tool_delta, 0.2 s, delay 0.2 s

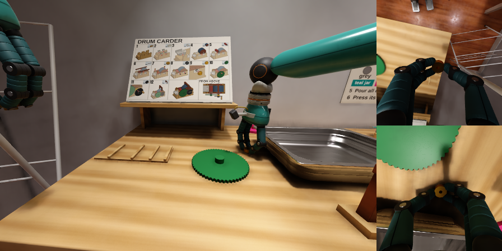R 202 203 405, -2 100 5, -22 -5 98, 14, tips 0 -15 145, 12 18 147, -12 15 146. L -276 21 207, 1 100 2, -100 1 -6, 13, tips 0 15 145, 12 -15 146, -12 -14 146. Base. Head -12 17. Camera 1082, 0 30 96, 100 0 0

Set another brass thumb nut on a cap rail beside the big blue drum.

R500500492500500500486t500514495i500486495m500490497 L500500492500500500487t500480491i500514494m500515494 B500500500
